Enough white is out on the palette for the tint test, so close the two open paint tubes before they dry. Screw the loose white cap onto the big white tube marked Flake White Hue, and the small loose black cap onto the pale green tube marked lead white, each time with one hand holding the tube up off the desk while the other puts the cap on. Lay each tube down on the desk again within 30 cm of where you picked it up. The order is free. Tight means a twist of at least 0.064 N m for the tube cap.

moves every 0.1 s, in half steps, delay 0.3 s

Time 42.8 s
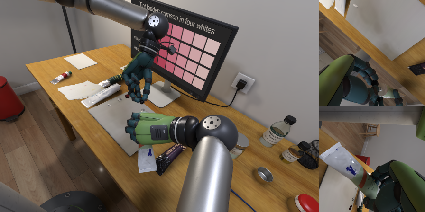C543 R502590320481564574404503473030t513525624i521571625m505571625r488568622l472569609e502566219 L498577341519550415567431475007t514463624i524440625m506442625r490457556l478458551e427526404

L508506494488514503500
L510508493481522507500
L510508493478526510500
L509508491477528511500
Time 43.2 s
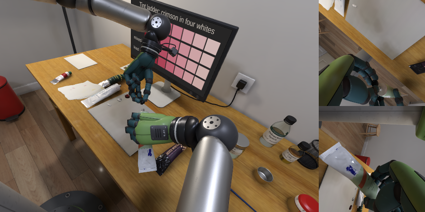C543 R502590320481564574404503473030t513525624i521571625m505571625r488568622l472569609e502566219 L499577341515547413567431474007t514463624i524440625m506442625r490457556l478458551e428527403

L507506492480526509500
L505506496484520508500
L505504496490512503500
L501504493496506500500
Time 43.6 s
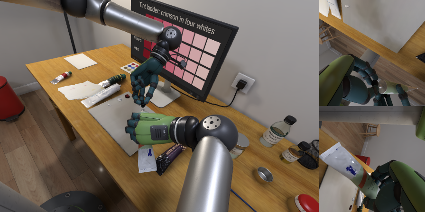C543 R502591320481564574404503473030t513525624i521571625m505571625r488568622l472569609e502566219 L500578339494532405567431473007t514463624i524440625m506442625r490457556l478458551e436531397

L501502493
hold
hold
hold
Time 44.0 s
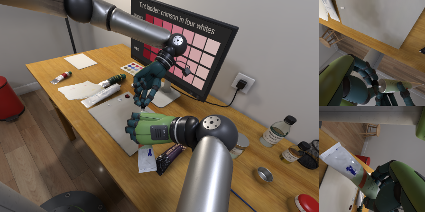C543 R502590320481564574404503473030t513525624i521571625m505571625r488568622l472569609e502566219 L500579338486526404566431472007t514463624i524440625m506442625r490457556l478458551e441533392

hold
L502500499
L503502496
L502502495
L497502495
L496500495
L496498497
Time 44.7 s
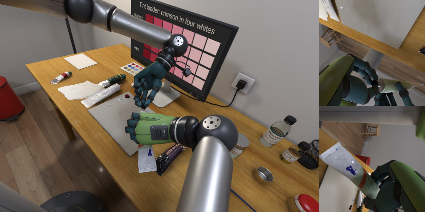C543 R502590320481564574404503473030t513525624i521571625m505571625r488568622l472569609e502566219 L501579337486526404566431472007t514463624i524440625m506442625r490457556l478458551e442534391

L496498497502498499500
L496496497508490498500
L495494498515482495500
L495494498519480493500
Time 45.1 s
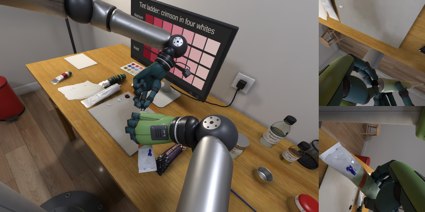C543 R502590320481564574404503473030t513525624i521571625m505571625r488568622l472569609e502566219 L501579336486526404566431472007t514463624i524440625m506442625r490457556l478458551e442534392

L495496498517482494500
L496498497513486494500
L496498497511488495500e485484516
L498498496512488497500
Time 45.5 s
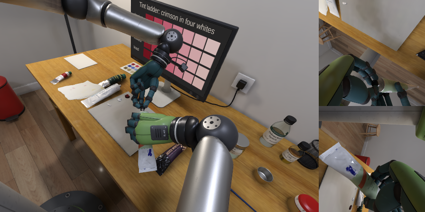C543 R502590321481564574404503473030t513525624i521571625m505571625r488568622l472569609e502566219 L500579336497536407567431472007t514463624i524440625m506442625r490457556l478458551e437532396

L499500498510490497500
L499500498505494497500
L499500498504496498500
hold
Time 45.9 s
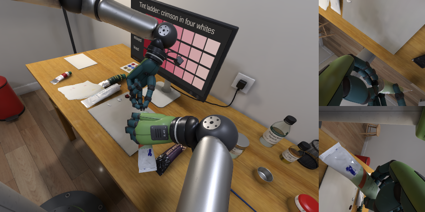C543 R502590320481564574404503473030t513525624i521570625m505570625r488568622l472569609e502566219 L500579335508544411568432472007t514463624i524440625m506442625r490457556l478458551e434529399

hold
hold
Rm500496499r500496499
L499502498
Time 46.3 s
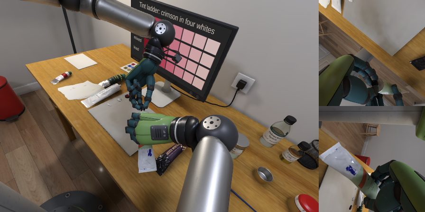C543 R502591320481564574404503473030t513525624i521570625m505571625r488568622l472569609e502566219 L500579335512547413568432472007t514463624i524440625m506442625r490457556l478458551e433528400

L501502497
L501502497501502497500
L501500497503510483500
L499500498506518466500
L498498496511530444500
L496498497515538429500
L496498497516542422500
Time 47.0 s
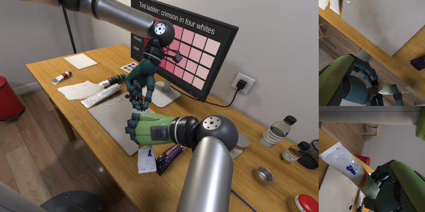C543 R502591320481564574404503473030t513525624i521570625m504570625r488568622l472569609e502566219 L500579335512548413563429469007t514463624i524440625m506442625r490457556l478458551e432528401

L496498497514542422500e439502529
L496498497513542421500e433506527
L496500497515544420500
L495500498515542420500
